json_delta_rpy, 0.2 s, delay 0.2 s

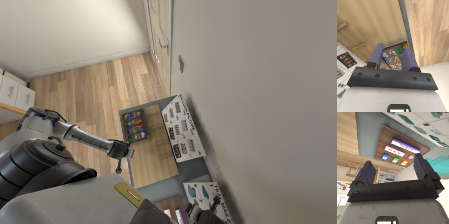R 74 -210 1077, -20 7 -98, -7 -100 -6, 94. L 102 266 987, 0 0 -100, -30 95 0, 47. Base. Camera 206 31 1796, 30 20 -93, 56 -83 0

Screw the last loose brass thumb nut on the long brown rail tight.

{"left": {"position": {"x": -5.0, "y": -14.9, "z": 5.1}}}
